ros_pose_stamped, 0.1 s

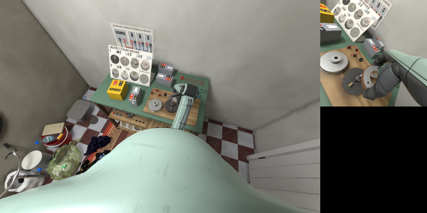R 611 -87 169, -1 0 -100, 99 16 -1, 89, tips 19 5 149, 31 110 150, 8 116 150, -13 52 68. Camera 97 4 890, 51 3 -86, 7 -100 0
pose: {position: {x: 0.6109, y: -0.0871, z: 0.1690}, orientation: {x: -0.647, y: -0.762, z: 0.003, w: 0.002}}
gripper: {position: 0.0889}
thumb: {thumb_x: 0.0192, thumb_y: 0.0049, thumb_z: 0.1494}
index: {index_x: 0.0308, index_y: 0.1098, index_z: 0.1504}
middle: {middle_x: 0.0081, middle_y: 0.1160, middle_z: 0.1499}
ring: {ring_x: -0.0134, ring_y: 0.0518, ring_z: 0.0675}

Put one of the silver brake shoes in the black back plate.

pose: {position: {x: 0.6173, y: -0.0582, z: 0.1467}, orientation: {x: -0.735, y: -0.678, z: 0.000, w: 0.001}}
gripper: {position: 0.0745}
thumb: {thumb_x: 0.0189, thumb_y: 0.0202, thumb_z: 0.1495}
index: {index_x: 0.0309, index_y: 0.1049, index_z: 0.1508}
middle: {middle_x: 0.0077, middle_y: 0.1044, middle_z: 0.1498}
ring: {ring_x: -0.0134, ring_y: 0.0519, ring_z: 0.0676}
